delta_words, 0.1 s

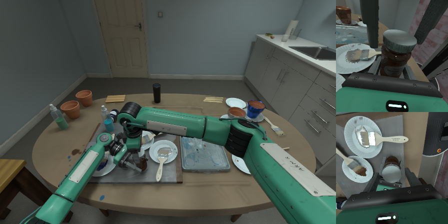R -128 533 400, 1 100 0, 6 0 -100, 74. L -117 615 396, 88 32 -36, -37 -1 -93, 57. Camera 1446, 0 61 79, 100 0 0

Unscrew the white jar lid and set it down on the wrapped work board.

R right 0 close 40 L right 0 tipaway 0 close 10
